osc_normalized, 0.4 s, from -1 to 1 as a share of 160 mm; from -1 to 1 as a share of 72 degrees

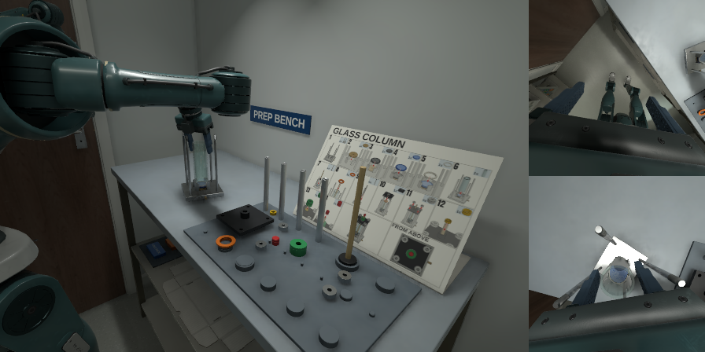R 519 -247 163, 28 -4 -96, -15 -99 0, 61. L 393 137 338, 0 0 -100, 0 -100 0, 110. Base. Camera -299 -676 412, 91 22 -36, 25 -97 3

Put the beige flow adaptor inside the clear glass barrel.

[-0.006, 0.004, 0.051, 0.000, 0.000, 0.000, -0.14, 0.000, 0.000, 0.000, 0.000, 0.000, 0.000, -1.00, 0.000, 0.000, 0.000]
